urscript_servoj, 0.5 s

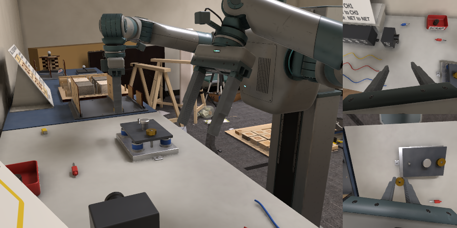R joints 103 15 -92 81 -78 92 -105, 653 -22 104, 0 0 -100, 16 99 0, 28. L joints 95 66 -70 123 -102 102 71, 572 399 169, 45 15 -88, 30 -95 0, 80. Torso joints 555. Base. Camera 842 933 371, -35 -89 -29, -93 37 -1
servoj([1.7922, 0.2609, -1.6118, 1.4159, -1.3683, 1.6138, -1.8254]) # right
rq_move(199) # right
servoj([1.6618, 1.1526, -1.2187, 2.1551, -1.7821, 1.7759, 1.2308]) # left
rq_move(96) # left
set_torso([0.555])
set_base([0.000, 0.000, 0.0000])

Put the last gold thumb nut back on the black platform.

servoj([1.7584, 0.2346, -1.5376, 1.5698, -1.3944, 1.6482, -2.6254]) # right
rq_move(255) # right
servoj([1.6630, 1.1516, -1.2184, 2.1543, -1.7815, 1.7769, 1.2305]) # left
set_base([0.000, 0.000, 0.0003])
